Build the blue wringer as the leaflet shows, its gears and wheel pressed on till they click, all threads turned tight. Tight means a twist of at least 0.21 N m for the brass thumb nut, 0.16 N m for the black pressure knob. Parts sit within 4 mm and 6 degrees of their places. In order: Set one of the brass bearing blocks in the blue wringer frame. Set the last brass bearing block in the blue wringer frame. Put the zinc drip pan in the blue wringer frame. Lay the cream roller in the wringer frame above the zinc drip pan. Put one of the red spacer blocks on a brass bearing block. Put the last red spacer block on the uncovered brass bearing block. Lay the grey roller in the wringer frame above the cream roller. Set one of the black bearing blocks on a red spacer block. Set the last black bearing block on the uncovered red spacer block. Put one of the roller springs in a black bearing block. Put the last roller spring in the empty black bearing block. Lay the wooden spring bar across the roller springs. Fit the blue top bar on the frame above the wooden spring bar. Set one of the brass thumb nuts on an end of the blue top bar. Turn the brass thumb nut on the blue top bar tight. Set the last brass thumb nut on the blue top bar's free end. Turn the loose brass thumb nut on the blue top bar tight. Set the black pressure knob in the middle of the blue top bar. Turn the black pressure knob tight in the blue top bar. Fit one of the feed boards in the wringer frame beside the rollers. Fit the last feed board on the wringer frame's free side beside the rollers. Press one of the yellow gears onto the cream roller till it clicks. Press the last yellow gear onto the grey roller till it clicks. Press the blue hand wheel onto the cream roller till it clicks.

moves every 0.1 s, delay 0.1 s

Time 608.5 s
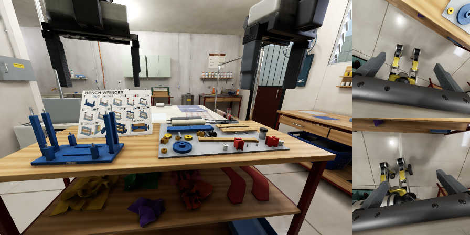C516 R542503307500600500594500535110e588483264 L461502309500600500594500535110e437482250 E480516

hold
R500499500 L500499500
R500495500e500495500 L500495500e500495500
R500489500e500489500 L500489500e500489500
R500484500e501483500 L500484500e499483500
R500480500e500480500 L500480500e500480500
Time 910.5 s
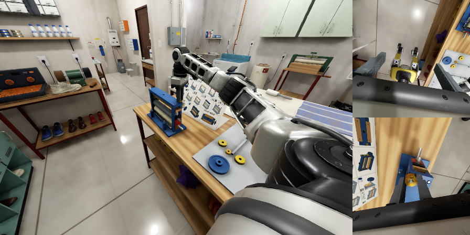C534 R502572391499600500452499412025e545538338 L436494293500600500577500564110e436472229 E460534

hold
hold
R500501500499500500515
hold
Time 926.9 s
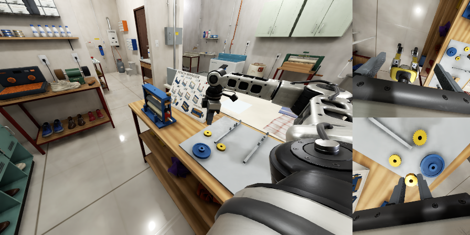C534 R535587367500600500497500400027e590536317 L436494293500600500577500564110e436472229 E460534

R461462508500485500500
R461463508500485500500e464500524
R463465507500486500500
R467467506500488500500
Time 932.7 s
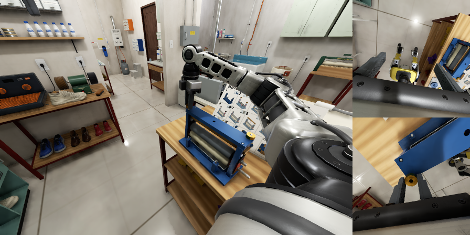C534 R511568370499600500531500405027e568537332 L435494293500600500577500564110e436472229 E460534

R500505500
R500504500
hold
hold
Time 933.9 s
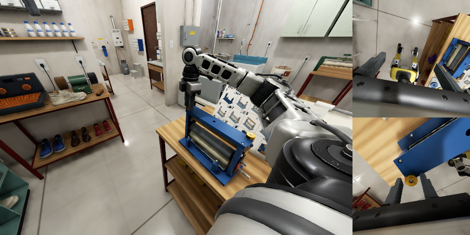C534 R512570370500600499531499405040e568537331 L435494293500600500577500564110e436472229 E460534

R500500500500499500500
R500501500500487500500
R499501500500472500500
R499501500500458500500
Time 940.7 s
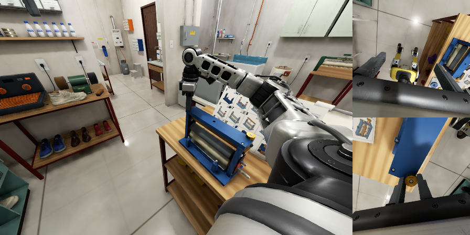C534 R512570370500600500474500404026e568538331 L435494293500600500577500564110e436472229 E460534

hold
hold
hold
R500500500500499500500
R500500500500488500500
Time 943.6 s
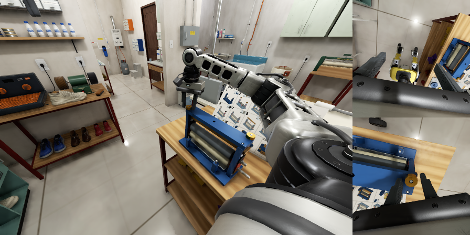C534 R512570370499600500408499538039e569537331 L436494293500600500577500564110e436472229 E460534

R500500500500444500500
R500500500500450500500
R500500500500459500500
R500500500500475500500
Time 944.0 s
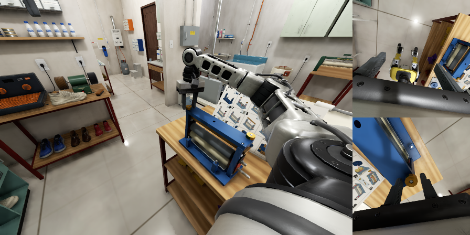C534 R512571370500600499407499464039e569537331 L435494293500600500577500564110e436472229 E460534

R500500500500490500500
hold
R500500500500500500491
hold
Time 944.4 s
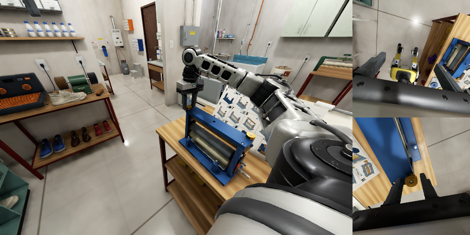C534 R512571370500600499413499450034e568537331 L435494293500600500577500564110e436472229 E460534

R500500500500500500491
hold
R500500500500501500491
R500500500500512500500e503497499
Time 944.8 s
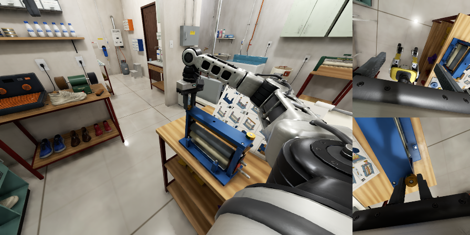C534 R512571370500600499413499450027e568537331 L435494293500600500577500564110e436472229 E460534

R500500500500526500500
R500500500500540500500
R500500500500550500500
R500500500500556500500
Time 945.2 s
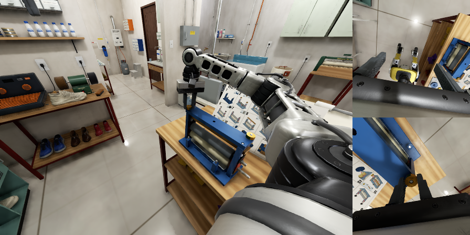C534 R512570370499600499400499492026e569537331 L435494293500600500577500564110e436472229 E460534

R500500500500557500500
R500500500500557499500
R500500500500557499500e499498501
R500500500500557499500
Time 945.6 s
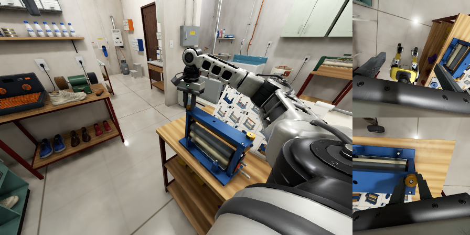C534 R512571370499600500427500568026e569537331 L435494293500600500577500564110e436472229 E460534

R500500500500557499500
R500500500500557500500
R500500500500556500500
R500500500499556500500e499498501
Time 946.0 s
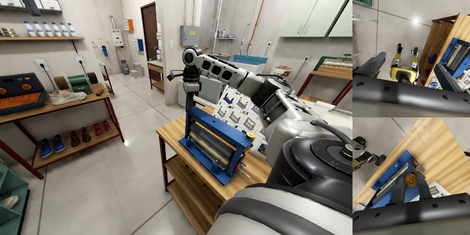C534 R512571370499600501501499600026e569537331 L436494293500600500577500564110e436472229 E460534

R500500500499557500500
R500500500500557500500
R500500500499557500500
R500500500499557500500
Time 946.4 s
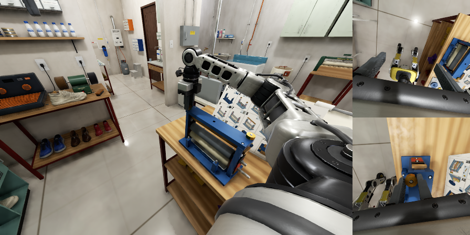C534 R512571370500600501574500567026e569537331 L436494293500600500577500564110e436472229 E460534

R500500500500557500500
R500500500500557500500e501498500
R500500500500557500500
R500500500500557500500
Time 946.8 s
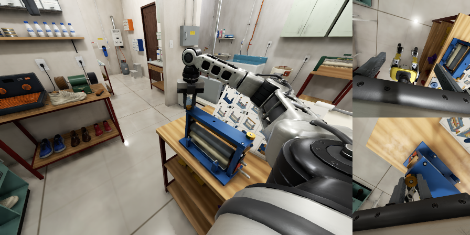C534 R512571370500600500600500491026e568537331 L435494293500600500577500564110e436472229 E460534

R500500500500557500500
R500500500500557500500
R500500500500556500500
R500500500499556500500e501497500
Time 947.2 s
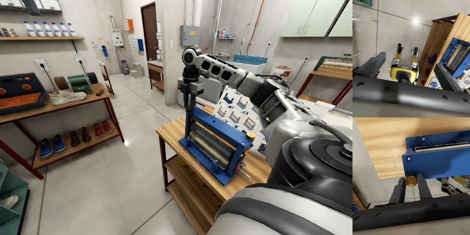C534 R512571370500600500560500420026e568538331 L435494293500600500577500564110e436472229 E460534

R500500500499556500500
R500500500500550499500
R500500500500541499500
R500500500500525500500
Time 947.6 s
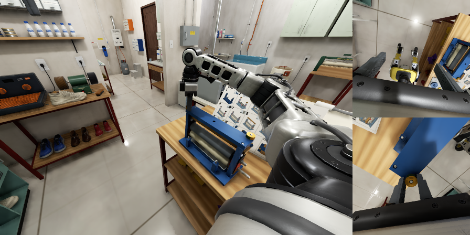C534 R512571370500600500489500401026e569537331 L436494293500600500577500564110e436472229 E460534

R500500500500510500500
hold
hold
R500500500500500500513
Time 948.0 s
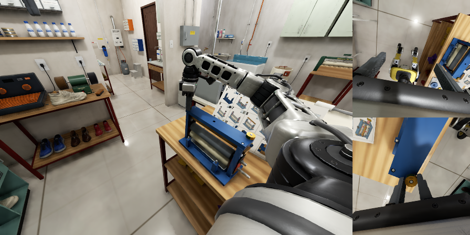C534 R512571370500600500474500403026e569538331 L436494293500600500577500564110e436472229 E460534

hold
hold
hold
R500500500499495500500
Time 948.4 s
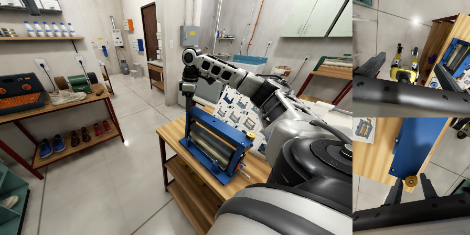C534 R512571370500600500474500403039e569538331 L435494293500600500577500564110e436472229 E460534

R500500500499481500500
R500500500500466500500
R500500500500454500500
R500500500500447500500
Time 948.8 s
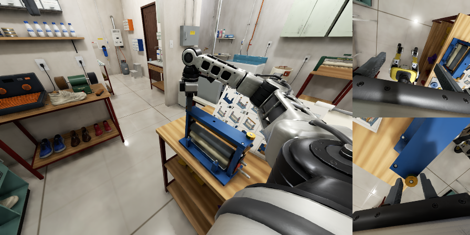C534 R512571370500600499508499400039e568538332 L435494293500600500577500564110e436472229 E460534

R500500500500444501500
R500501500500443500500e501497500
R500500500500443500500
R500500500500444500500
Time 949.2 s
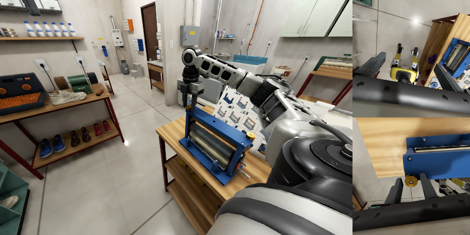C534 R512571370501600500578499438039e568538331 L436494293500600500577500564110e436472229 E460534

R500500500500444500500
R500500500500443500500
R500500500500443500500
R500500500500443500500
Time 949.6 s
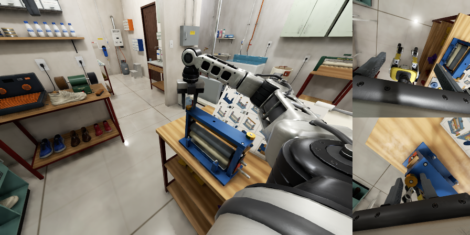C534 R512571370501600500599499516039e568538331 L436494293500600500577500564110e436472229 E460534

R500500500500443500500e501497500
R500500500499444500500
R500500500500444500500
R500500500500443500500
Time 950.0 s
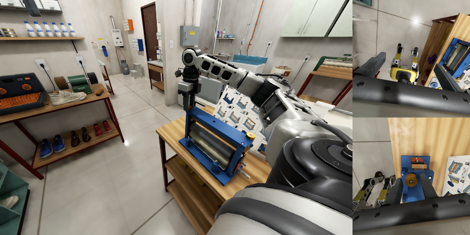C534 R512571370500600500556500583039e569537331 L435494293500600500577500564110e436472229 E460534

R500500500500443500500
R500500500500443500500
R500500500500443500500e501497500
R500500500500443500500
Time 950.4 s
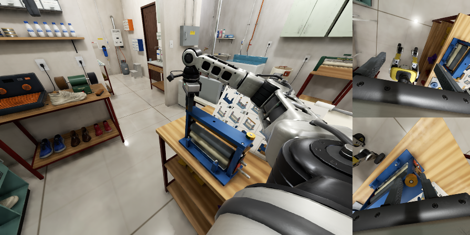C534 R512571370500600500475499597039e569538331 L435494293500600500577500564110e436472229 E460534

R500500500500444500500
R500500500500444500500
R500500500500443500500
R500500500500443500500
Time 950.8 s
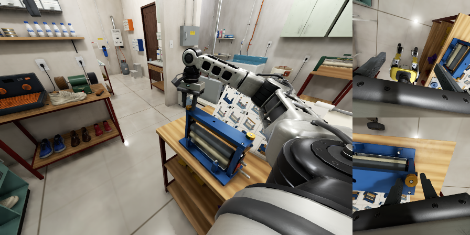C534 R512571370500600500412500548039e569537331 L435494293500600500577500564110e436472229 E460534

R500500500500443500500
R500500500500447500500e500496501
R500500500500455500500
R500499500500467500500
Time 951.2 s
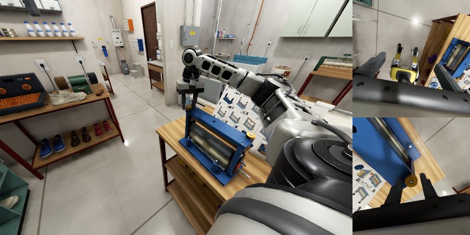C534 R512571370500600500404500471039e569537331 L435494293500600500577500564110e436472229 E460534

R500500500500483500500
hold
R500500500500499500500
R500500500500500500491
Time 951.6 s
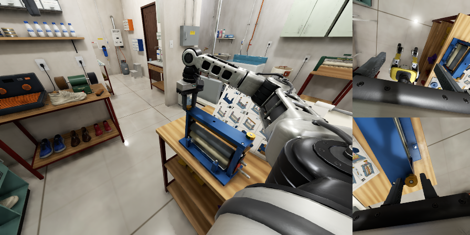C534 R512571370500600500413500450039e569537331 L435494293500600500577500564110e436472229 E460534

hold
R500500500500500500491
hold
R500500500500500500491
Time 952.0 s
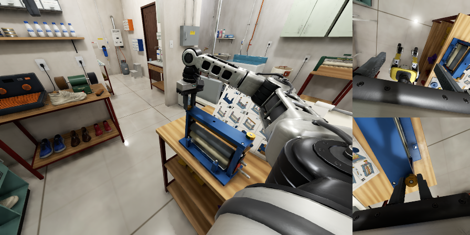C534 R512571370500600500413500450026e569537331 L436494293500600500577500564110e436472229 E460534

hold
R500500500500506500500
R500500500500519500500
R500500500500533500500
R500500500500546500500
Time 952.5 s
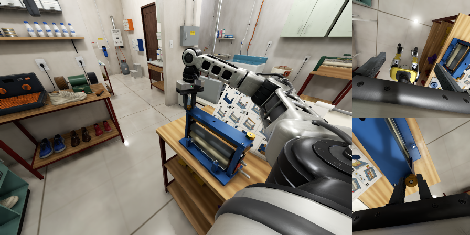C534 R512571370500600500406500467026e569537331 L436494293500600500577500564110e436472229 E460534

R500500500500553500500
R500500500500556500500
R500500500500557500500
R500500500500557500500e501497500
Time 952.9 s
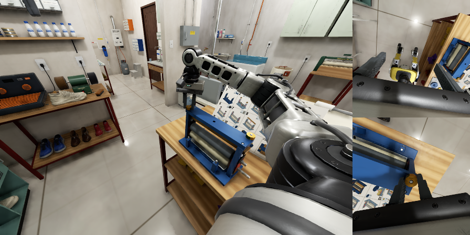C534 R512571370500600500409500542026e569537331 L435494293500600500577500564110e436472229 E460534

R500500500500557500500
R500500500500557500500
R500500500500557500500
R500500500500557500500
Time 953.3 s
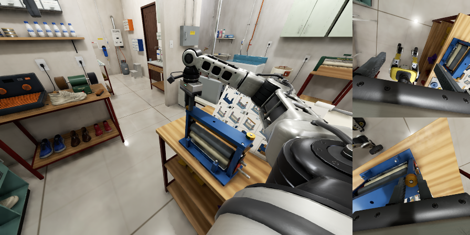C534 R512571370500600500470500595026e569537331 L436495293500600500577500564110e436472229 E460534

R500500500500556499500
R500500500500556499500
R500500500500557500500e501498500
R500500500500557500500
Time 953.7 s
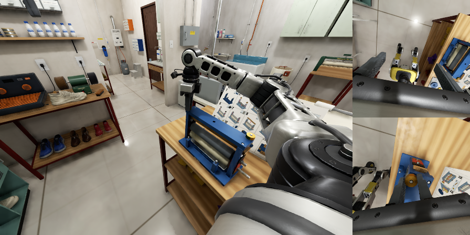C534 R512571370500600500550500587026e568538331 L435494293500600500577500564110e436472229 E460534

R500500500500557500500
R500500500500557500500
R500500500500557500500
R500500500500557500500
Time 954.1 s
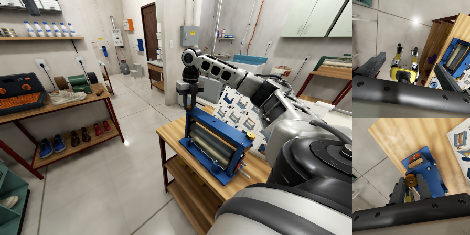C534 R512571370500600500598500522026e568538331 L435494293500600500577500564110e436472229 E460534

R500500500500557499500e501497500
R500500500500557499500
R500500500500557499500
R500500500500557499500
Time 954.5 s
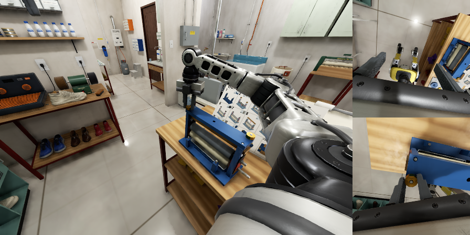C534 R512571370500600499582500442026e569537331 L435494293500600500577500564110e436472229 E460534

R500500500500556499500
R500500500500556499500
R500500500500554500500
R500500500500546500500
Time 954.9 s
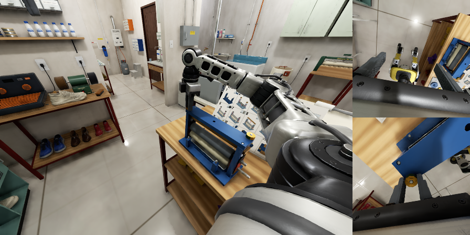C534 R512571370500600500514500401026e568538331 L435494293500600500577500564110e436472229 E460534

R500500500500533500500
R500500500500517500500
hold
hold
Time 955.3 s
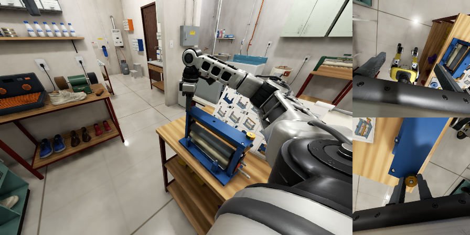C534 R512571370500600500474499403026e568538331 L436494293500600500577500564110e436472229 E460534

R500500500500500500513
hold
hold
hold
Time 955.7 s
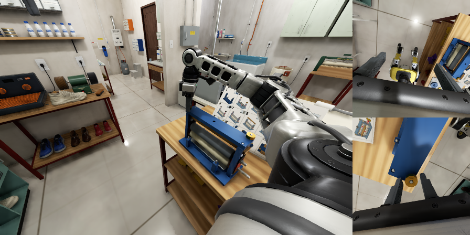C534 R512571370500600500474500404039e568538331 L435494293500600500577500564110e436472229 E460534

R500500500500499500500
R500500500500489500500
R500500500500474500500e499497501
R500500500500460500500
R500500500500450500500
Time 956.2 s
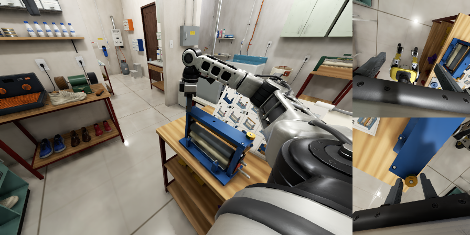C534 R512571370500600500499500400039e568538331 L436494293500600500577500564110e436472229 E460534

R500500500500445500500
R500500500500443500500
R500500500500443501500e501497500
R500500500500443501500
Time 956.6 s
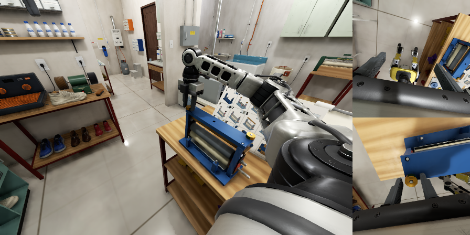C534 R512571370500600500571500430039e568538331 L435494293500600500577500564110e436472229 E460534

R500500500500443500500
R500501500500443500500
R500500500500443500500
R500500500500444500500
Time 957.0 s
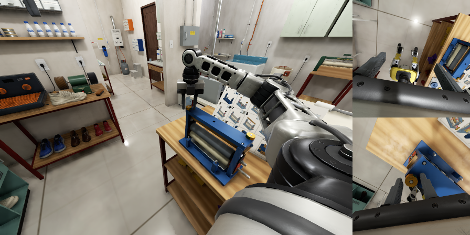C534 R512571370500600500600500505039e569538331 L435494293500600500577500564110e436472229 E460534

R500500500500444500500
R500500500500443500500e501497500
R500500500500443501500
R500500500500443501500
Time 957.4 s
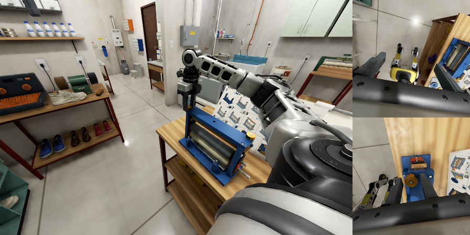C534 R512571370500600500564500577039e569538331 L435494293500600500577500564110e436472229 E460534

R500500500500443500500
R500500500500443500500
R500500500500444500500
R500500500500444501500e501497500
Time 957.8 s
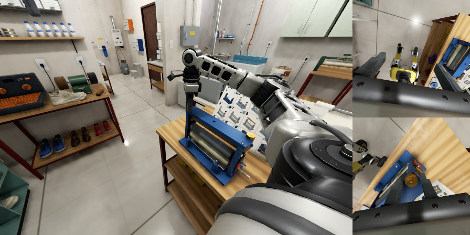C534 R512571370500600499486501599039e569538331 L435494293500600500577500564110e436472229 E460534

R500500500500443501500
R500500500501443500500
R500500500501443500500
R500500500500443500500
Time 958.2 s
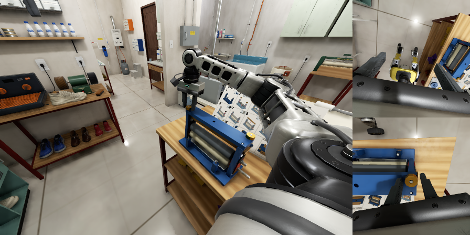C534 R512571370500600500418500557039e569537331 L436494293500600500577500564110e436472229 E460534

R500500500500444501500
R500500500500444501500
R500500500500450500500e501497500
R500500500500459500500
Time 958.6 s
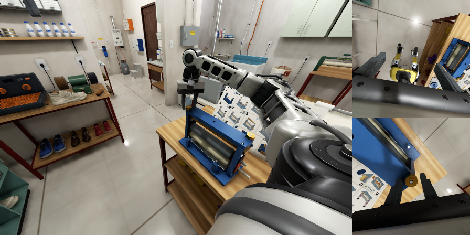C534 R512571370499600499402499479039e569538331 L436494293500600500577500564110e436472229 E460534

R500499500500475500500
hold
hold
R500500500500500500491
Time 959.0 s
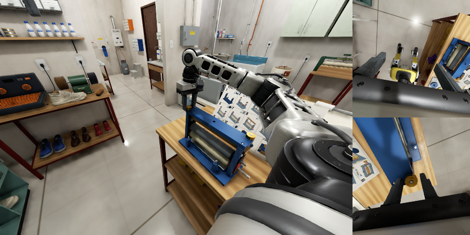C534 R512571370500600499413499450039e569537331 L435494293500600500577500564110e436472229 E460534

hold
R500501500500500500491
hold
R500501500500501500491
